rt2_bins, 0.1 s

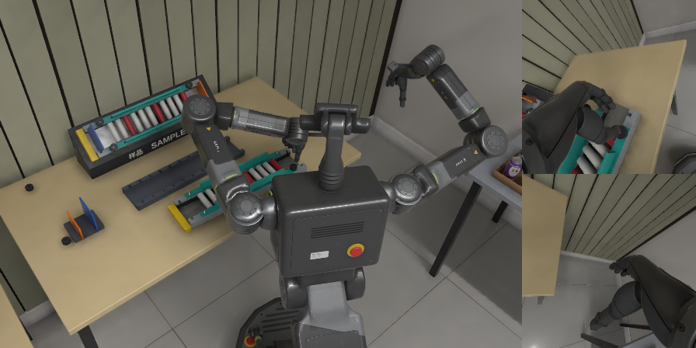R 473 -369 267, 0 0 -100, 100 0 0, 96, tips 15 -12 123, 21 106 124, 4 106 125, -13 107 122, -28 104 102. L 411 -21 92, 0 -1 -100, -98 22 -1, 31, tips 14 -22 125, 24 -66 126, 6 -68 125, -10 -40 66, -22 -39 60. Base. Camera -791 372 1260, 69 -15 -71, -19 -98 3

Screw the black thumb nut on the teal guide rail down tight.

0 128 128 128 128 128 128 0 128 128 128 128 128 128 128 128 128 128 128 128 128 128 128 130 140 130 128 127 142 195 128 127 128 128 128 128 128 129 128 128 128 128 128 128 128 128 128 128
